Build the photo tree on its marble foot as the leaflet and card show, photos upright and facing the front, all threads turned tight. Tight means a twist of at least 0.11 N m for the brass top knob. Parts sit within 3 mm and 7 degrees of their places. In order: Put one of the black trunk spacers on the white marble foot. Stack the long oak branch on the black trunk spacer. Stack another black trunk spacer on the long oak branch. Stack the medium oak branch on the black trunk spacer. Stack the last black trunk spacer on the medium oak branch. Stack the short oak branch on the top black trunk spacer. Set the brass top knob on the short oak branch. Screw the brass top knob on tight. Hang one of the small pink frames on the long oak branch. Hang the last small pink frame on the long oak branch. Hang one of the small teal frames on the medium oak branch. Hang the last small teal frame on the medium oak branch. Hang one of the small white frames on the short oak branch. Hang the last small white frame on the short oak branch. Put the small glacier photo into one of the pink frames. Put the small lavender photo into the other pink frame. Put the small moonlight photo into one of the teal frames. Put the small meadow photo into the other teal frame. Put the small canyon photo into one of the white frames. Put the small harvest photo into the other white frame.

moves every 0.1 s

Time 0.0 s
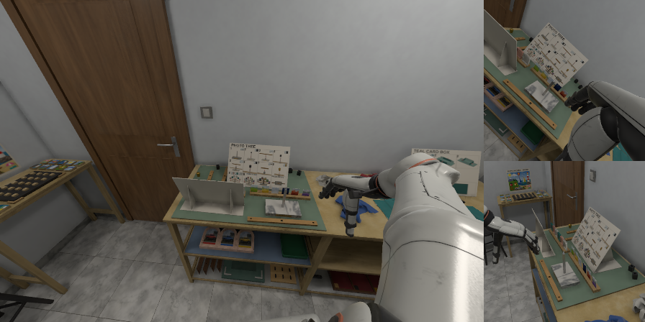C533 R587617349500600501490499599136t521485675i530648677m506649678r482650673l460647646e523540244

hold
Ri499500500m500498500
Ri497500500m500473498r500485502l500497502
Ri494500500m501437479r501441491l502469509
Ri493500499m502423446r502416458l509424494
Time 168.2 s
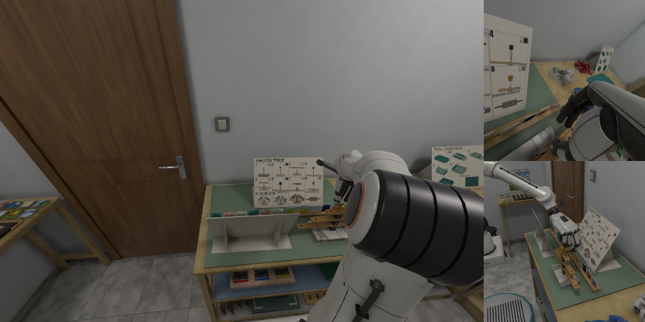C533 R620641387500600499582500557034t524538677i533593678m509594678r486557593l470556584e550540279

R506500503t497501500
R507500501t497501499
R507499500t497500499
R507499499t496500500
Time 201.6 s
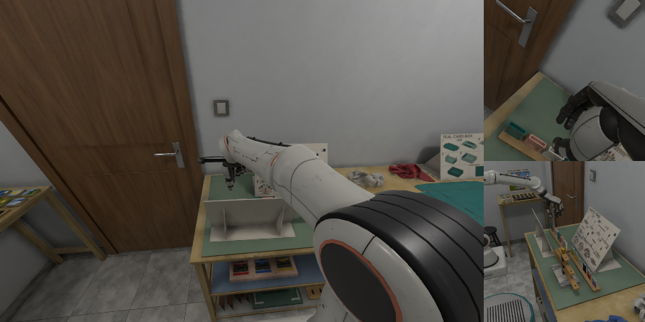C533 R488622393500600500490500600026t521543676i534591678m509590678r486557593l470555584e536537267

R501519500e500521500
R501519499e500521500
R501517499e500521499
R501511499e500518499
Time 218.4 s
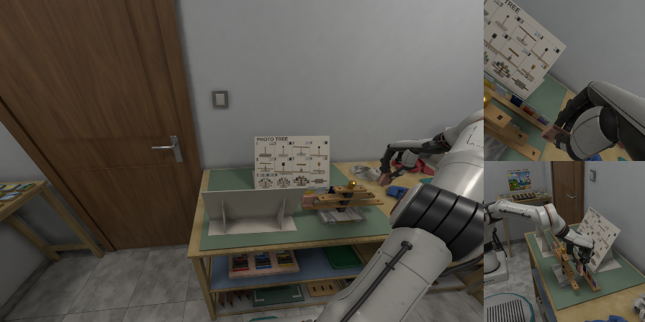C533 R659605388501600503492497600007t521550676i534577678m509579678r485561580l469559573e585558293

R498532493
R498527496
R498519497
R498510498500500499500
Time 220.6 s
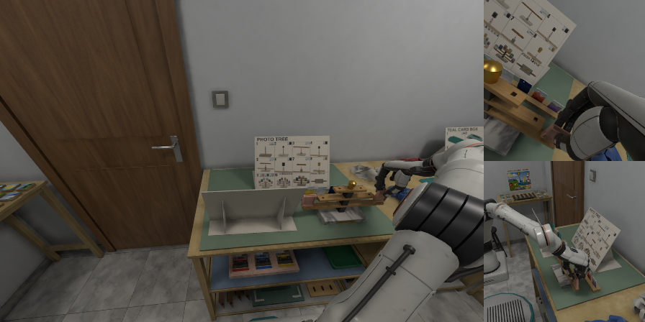C533 R659624384500600502497498600007t521550676i534577678m509579678r485561580l469559573e582555290

hold
hold
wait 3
R498498500t502510497i499495498m500495498
Rt500501500i500499500m500499500
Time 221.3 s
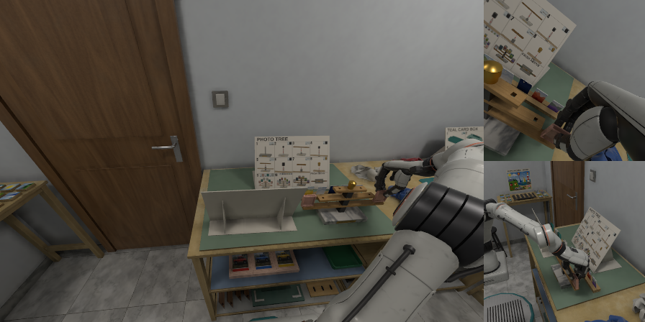C533 R659623384499600501497499600007t522550676i535578678m509579678r485561580l469559573e582555290

Rt500499500i500501500m500501500
R499498499t500499500i500502500m500502500
R499496499t500499500i500502500m500502500
R499492499t500498500i500503500m500503500
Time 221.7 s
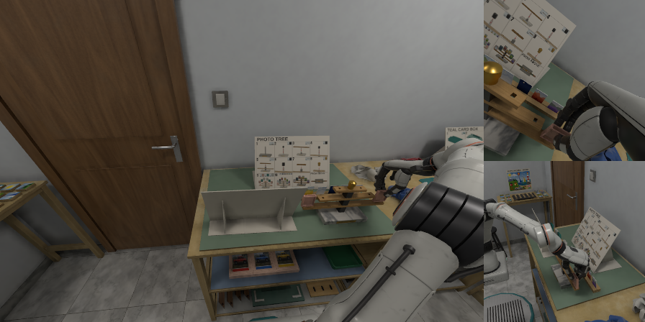C533 R659623384499600501497499600012t521548677i535580678m509582678r485561580l469559573e582555290

R499487499t500492500i500511500m500509500r500499502l500499502
R500485499t500494500i499510500r500499505l501497507
R500490500t500497500r500498505l501498504
Rt500501500r500498509l501498507
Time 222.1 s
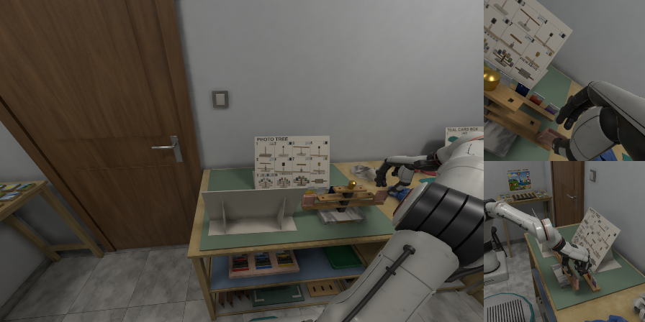C533 R659618384500600502497498600027t521542677i534590678m509590678r486559585l469557578e582555290

Rr500499505l501499506
R498499499r500501505l501499506
R497498499r500500503
R489492503
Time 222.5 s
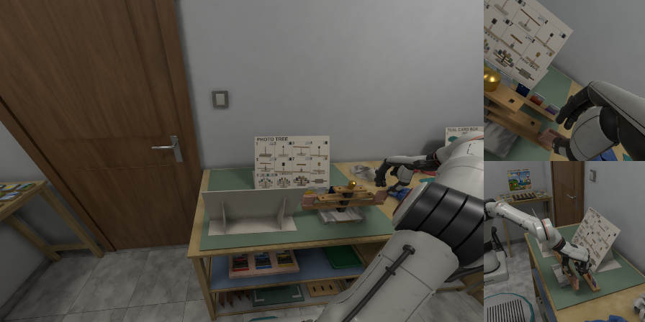C533 R658618384499600501497499600026t521543677i534590678m509590678r486559592l470556584e582555290

R479487507r500499502
R468485511
R460486514r500499502
R454486516500499500500r500499501
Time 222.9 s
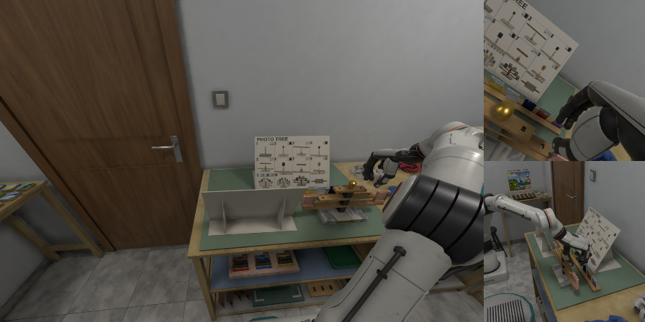C533 R644612389500600501497499600026t521543677i534590678m509590678r486557594l470556584e574550288

R450485517
R448485518
R447485518
R448487515500499500500
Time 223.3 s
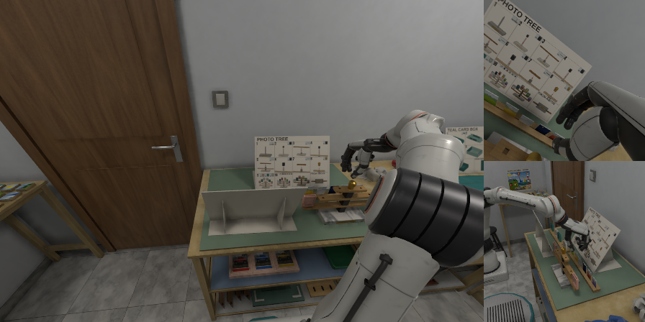C533 R621606397500600501496499600026t521543677i534590678m509590678r486557594l470556584e562545285

R448490512
R445493509500499501500
R445495506
R444497504
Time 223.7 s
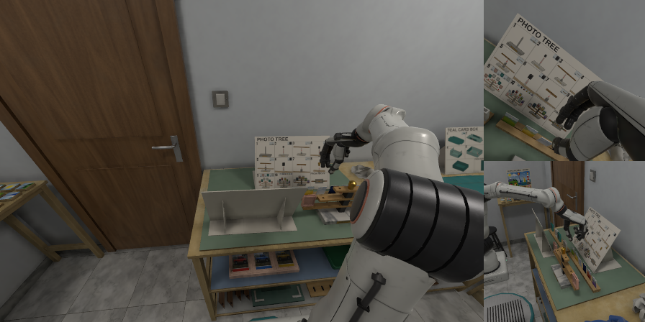C533 R597604401500600501495499600026t521543677i534590678m509590678r486557594l470556584e552541280

R443498502500499500500
R445499501
R445499502500499501500
R444499502
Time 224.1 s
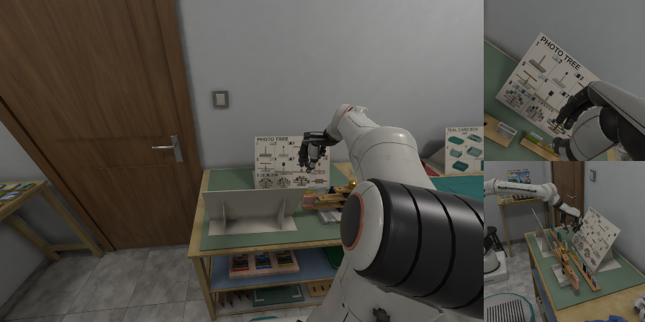C533 R572604402500600500494500600026t521543677i534590678m509590678r486557594l470556584e544539273

R444499502
R446499502500499500500
R444499502
R444499502500499501500
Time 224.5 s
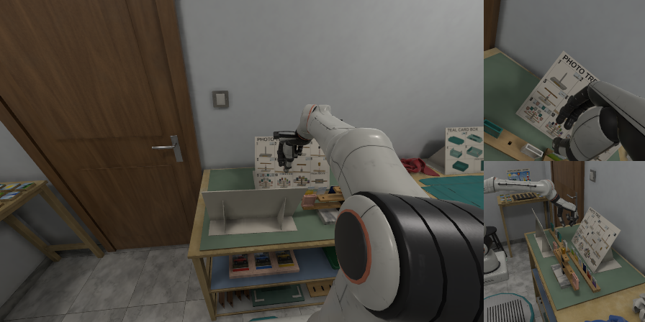C533 R548603403501600500493500600026t521543677i534590678m509590678r486557594l470556584e541538268

R444498501
R444500501500499501500
R444502500
R446505497
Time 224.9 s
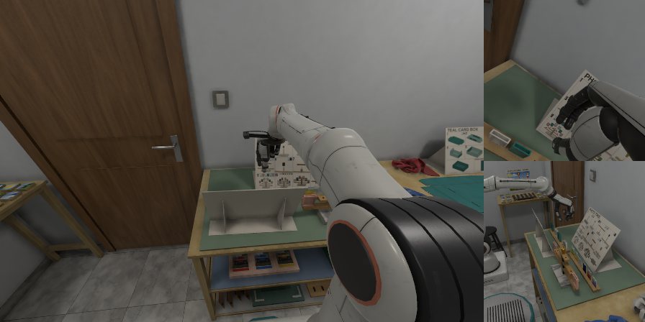C533 R523604403500600500493500600026t521543677i534590678m509590678r486557594l470556584e539538267

R446509493500499501500
R447512490
R448515487500499501500
R449517486
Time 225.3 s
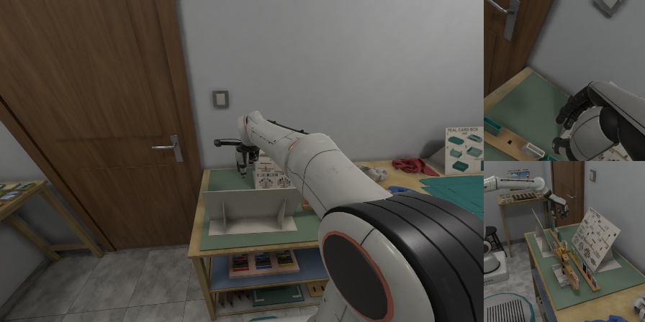C533 R500610398501600500492500600026t521543677i534590678m509590678r486557594l470556584e537538267

R451517486501499501500
R452518486500499501500
R453518486
R461520488500499501500
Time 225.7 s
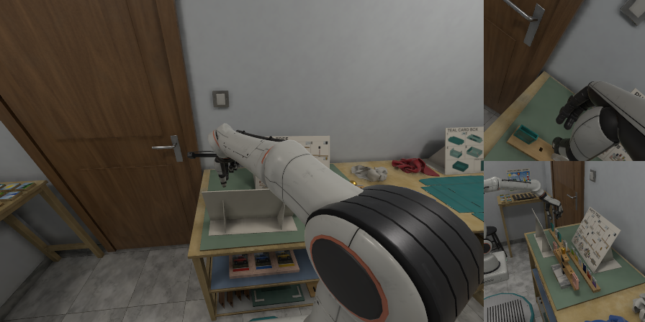C533 R478618392500600500491500600026t521543677i534590678m509590678r486557594l470556584e535538269

R470521491
R481520495
R490518497
R497510498
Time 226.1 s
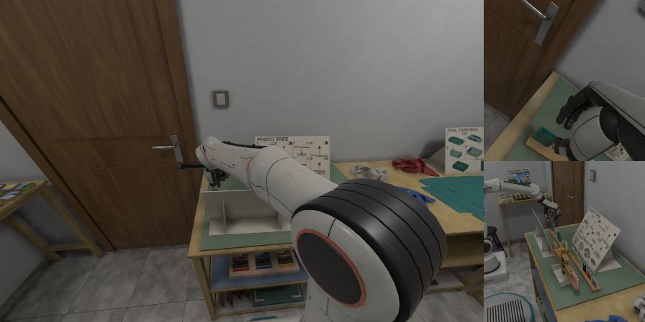C533 R471627390500600500490500600026t521543677i534590678m509590678r486557594l470556584e532539272

R500502499
hold
R502499499500500500500
hold
R501500499
R499507500
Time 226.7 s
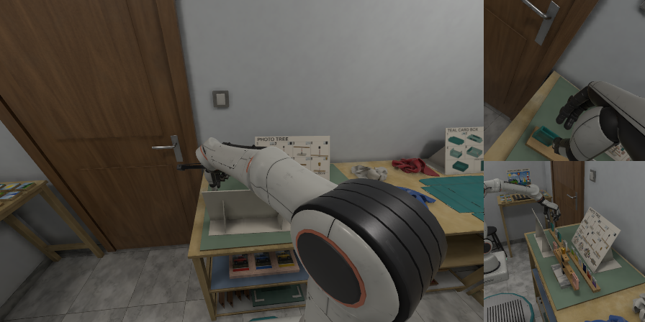C533 R471627390500600500490500600026t521543677i534590678m509590678r486557594l470556584e532539272

R498515500
R497517499
R497515499t500503500i500496500m500497500
R497511499t500505500i500494500m500495500
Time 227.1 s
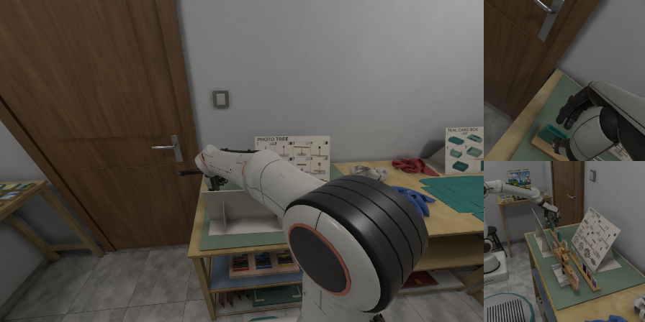C533 R469634390500600500490500600025t521544677i534590678m509590678r486557594l470556584e530539275

R498508499t500505500i500493500m500495500
R500504499t500505500i500493500m500494500
R501501499t500504500i500493500m500494500
Rt500504500i500493500m500494500
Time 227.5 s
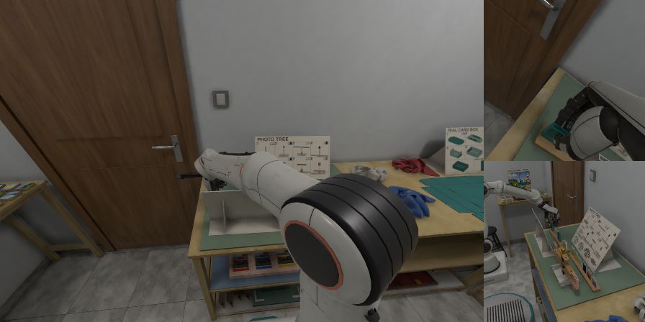C533 R468637390500600500490500600011t521549677i534581679m509582678r486557594l470556584e529540275

Rt500499500i500498499m500494500
Rt500504499i499496499m500498499
Rt501512497i499494498m499497498r500500497l501500498
Rt502519494i498492497m499495496r500500496l501500496
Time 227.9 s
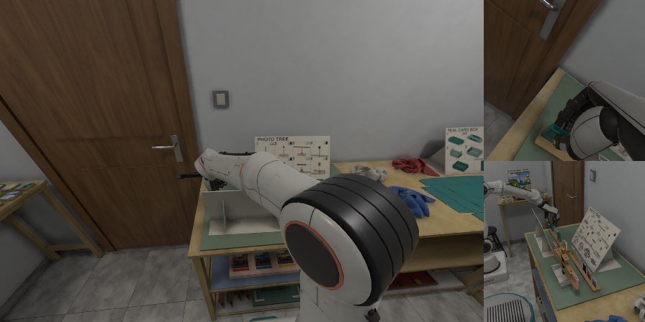C533 R468637390500600500490500600008t521549677i534578679m509580678r486557593l470556584e529540275

Rt502520493i498491496m499493496r500500496
R501499499i498490497m500491496r500500496l501501496
Rt502518494r500500496l501501496
Ri497489496r500501496
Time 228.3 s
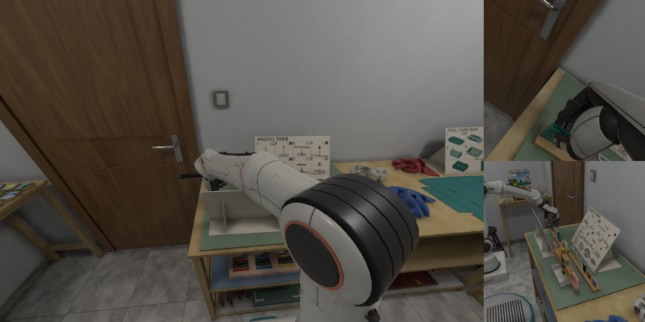C533 R468637390500600500490500600007t521551676i534578679m509580678r486557588l470556579e529540275

R502499499r500501496l500501497
Rr500501496l500501497
hold
Rr500501497l500501497
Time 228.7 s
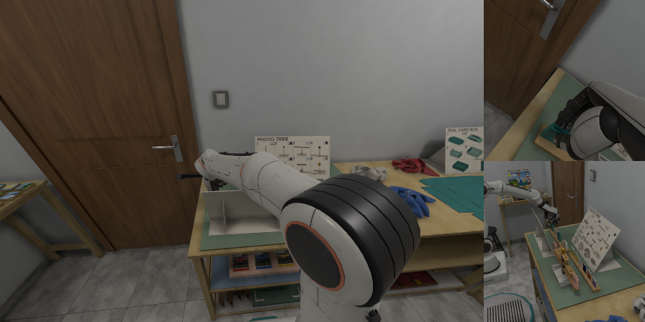C533 R469637390500600500490500600007t521551676i534578678m510580678r486558583l470558575e530539275

hold
R502492499r499502498l500501498
R503482499
R511473498
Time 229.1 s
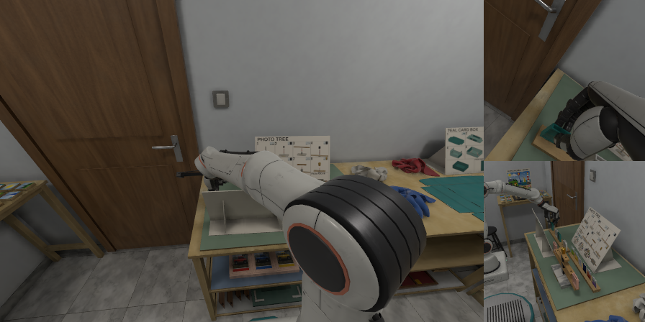C533 R469634390500600500490500600007t521551676i534578678m510580678r486559580l469559573e530539274

R524469497r500502499
R536470496
R544473495500500499500
R548475495
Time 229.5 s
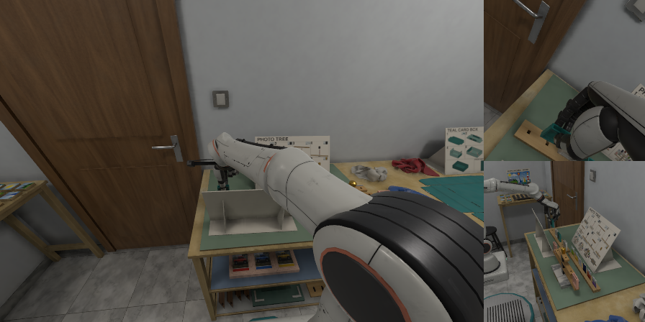C533 R480622389500600501490499600006t521551676i533578678m510580678r486561580l469559572e537538265

R549475495
R548476495500501499500
R549476495
R549477495500501499500
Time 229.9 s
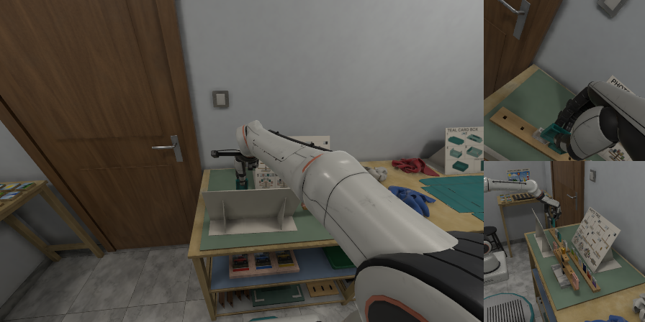C533 R504610387500600501491499600006t521551676i533578678m510580678r486561580l469559572e540538255

R549477496
R549480495
R552485495500501499500
R553491495
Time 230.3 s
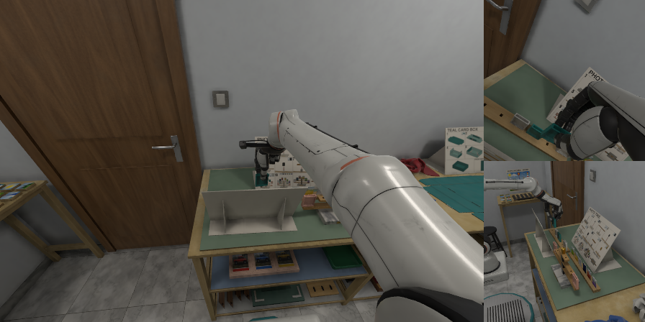C533 R526602385500600502492498600006t521551676i533578678m510580678r486561580l469559572e540538248

R554496495500501498500
R554499495
R554500495
R554499495500501499500
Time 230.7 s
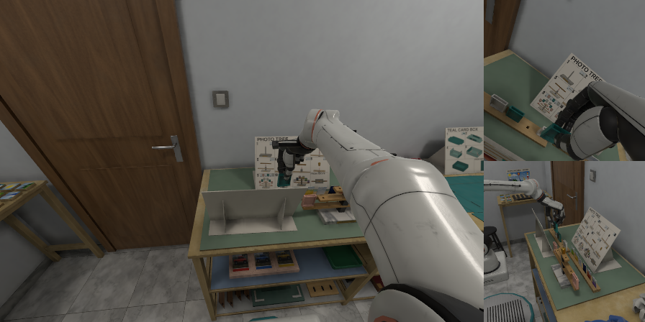C533 R550601384501600503492497600006t521551676i533578678m510580678r486561580l469559572e537538248

R554499495
R553500495500501498500
R553501495
R550501495500501499500
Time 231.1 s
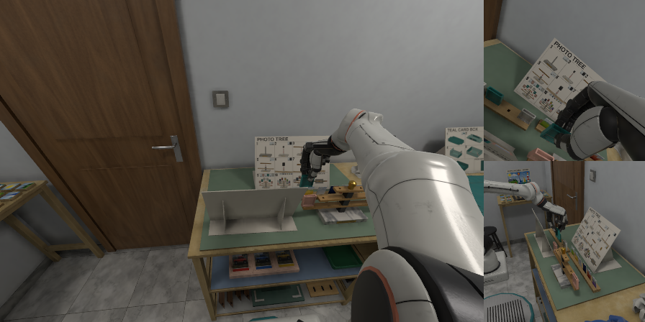C533 R573601382502600503493497600006t521551676i533578678m510580678r486561580l469559572e536538253

R545503495
R535507496
R524513497
R513513499t503518495i498490497m499491496
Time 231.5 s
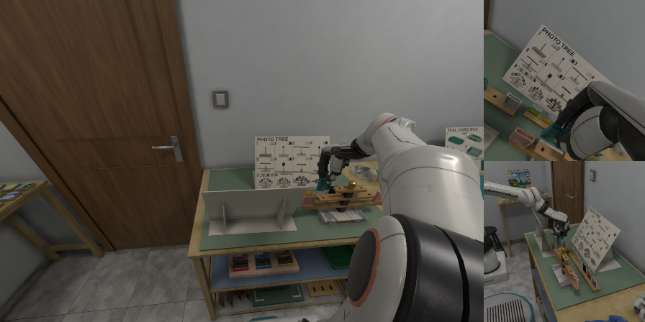C533 R589604380502600503493497600006t521551676i533578678m510580678r486561580l469559572e539538259

hold
hold
R499499499
hold
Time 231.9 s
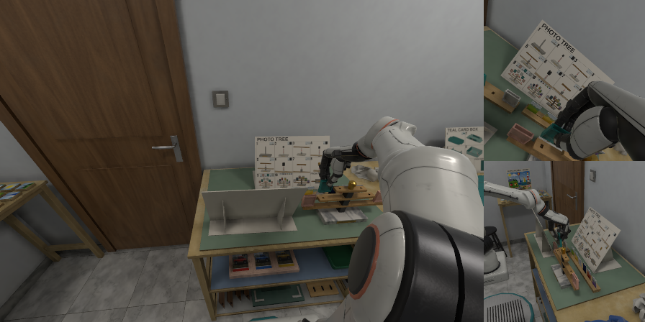C533 R591606380503600503494497600007t521551677i534578679m509580678r486561580l469559572e539538260

hold
hold
R498500500
hold
hold
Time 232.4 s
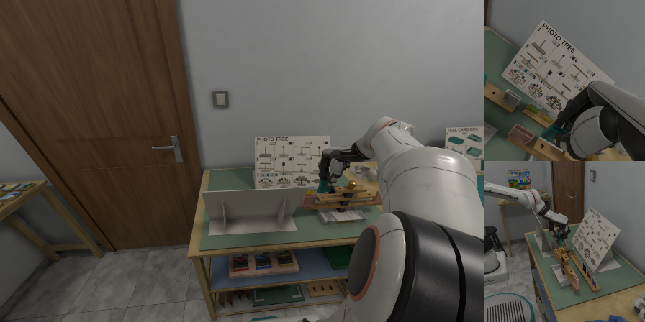C533 R590606380503600503494497600007t521551677i534578679m509580678r486561580l469559572e539538260

hold
R500500499500501501500
R501502497500502502500
R502503495500503503500
R501502494500503503500
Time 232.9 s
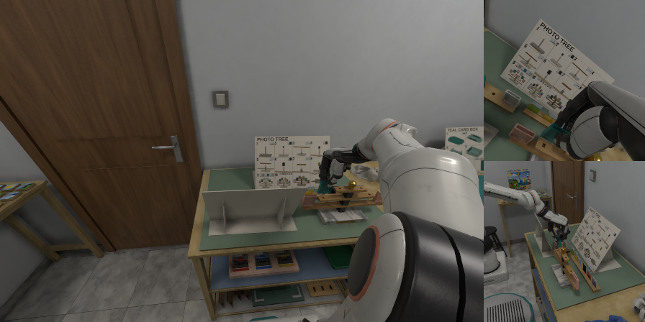C533 R590607379500600503496497600007t521551677i534578679m509580678r486561580l469559572e539538259

R501502496500502502500
R500504498
R500505498
R500505499
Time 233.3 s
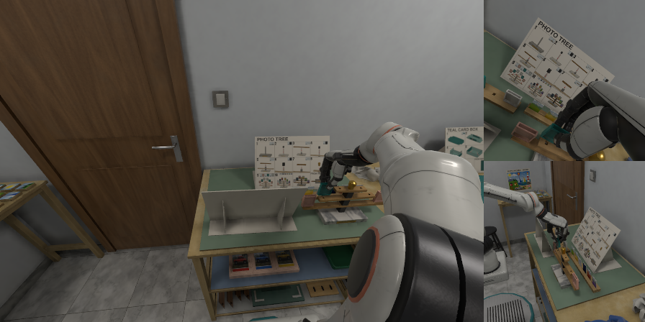C533 R590609378498600503498497600007t521551677i534578679m509580678r486561580l469559572e538538259

R500505499
R500505500
R500499500
hold
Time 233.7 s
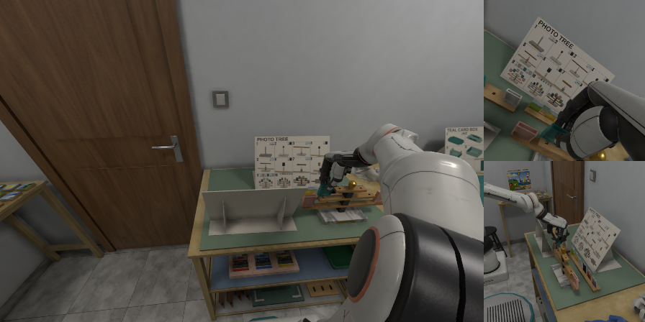C533 R591610378499600503498497600007t521551677i534578679m509580678r486561580l469559572e539538259

hold
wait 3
R500499499
R500498498500499501500
R499497498500499502500
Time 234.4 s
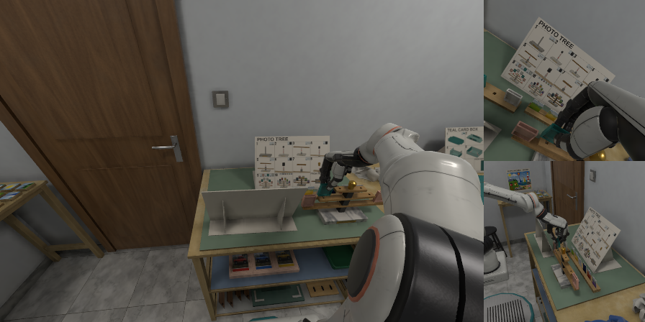C533 R591609378498600503498497600007t521551677i534578679m509580678r486561580l469559572e539538259

hold
R499500499
R500503499
R500505499
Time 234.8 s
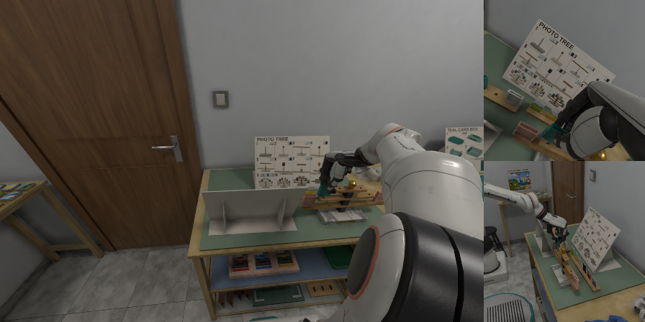C533 R590609378497600503497497600007t521551677i534578679m509580678r486561580l469559572e539538259

R500506499
R500499500
R500499500
hold
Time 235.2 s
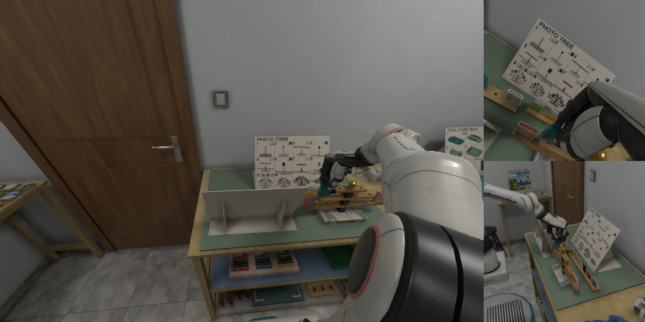C533 R590609378497600503497497600007t521551677i534578679m509579678r486561580l469559572e539538259

hold
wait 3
R499500500
R498500500
hold
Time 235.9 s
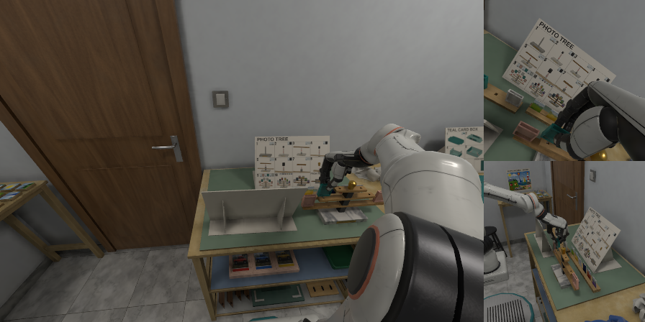C533 R590609378497600503497497600007t521551677i534578679m509579678r486561580l469559572e539538259

R499500499
R500500498
R500500498
R501500498
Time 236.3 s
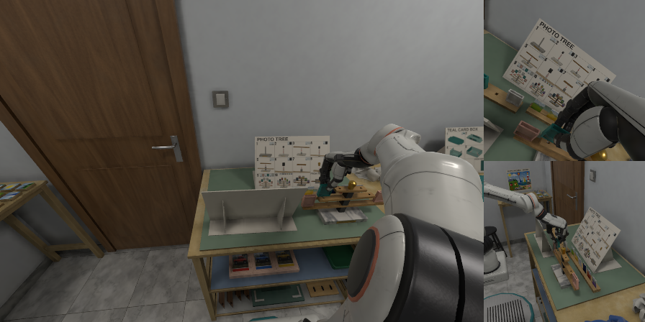C533 R590609377497600503497497600007t521551677i534578679m509579678r486561580l469559572e538538259

Rt503519494i498490496
R501500500
R502501501
hold
